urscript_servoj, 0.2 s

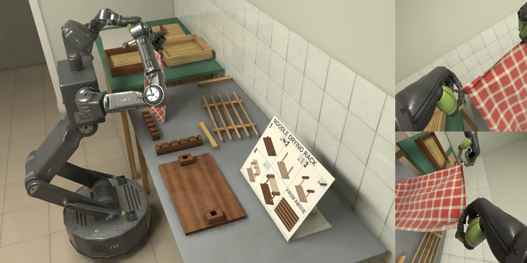R joints 99 29 -42 108 84 -92 -7, 430 -53 399, 54 0 -84, 21 97 13, 0, tips 17 35 106, 20 49 107, 7 45 63, -10 43 56, -22 42 51. L joints 116 74 -62 133 79 -76 60, 397 216 394, 51 -23 -83, -84 9 -54, 0, tips 17 -37 106, 19 -51 108, 6 -45 63, -10 -43 56, -22 -42 51. Torso joints 328. Base. Camera 61 -1750 1166, 24 77 -59, 95 -32 -3
servoj([1.7318, 0.5069, -0.7410, 1.8874, 1.4609, -1.6118, -0.1283]) # right
rq_move(255) # right
set_thumb([0.017, 0.035, 0.106]) # right
set_index([0.020, 0.049, 0.107]) # right
set_middle([0.007, 0.045, 0.063]) # right
set_ring([-0.010, 0.043, 0.056]) # right
set_little([-0.022, 0.042, 0.051]) # right
servoj([2.0162, 1.2878, -1.0800, 2.3288, 1.3784, -1.3198, 1.0488]) # left
rq_move(255) # left
set_thumb([0.017, -0.037, 0.106]) # left
set_index([0.019, -0.051, 0.108]) # left
set_middle([0.006, -0.045, 0.063]) # left
set_ring([-0.010, -0.043, 0.056]) # left
set_little([-0.022, -0.042, 0.051]) # left
set_torso([0.328])
set_base([0.000, 0.000, 0.0000])

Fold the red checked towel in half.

servoj([1.6999, 0.4981, -0.7596, 1.8243, 1.4368, -1.5838, -0.1933]) # right
set_thumb([0.019, 0.043, 0.102]) # right
set_index([0.022, 0.041, 0.102]) # right
servoj([1.9586, 1.2423, -1.1368, 2.2447, 1.3001, -1.2550, 1.0120]) # left
set_thumb([0.018, -0.046, 0.102]) # left
set_index([0.021, -0.043, 0.103]) # left
set_middle([0.006, -0.044, 0.063]) # left
set_little([-0.021, -0.041, 0.051]) # left
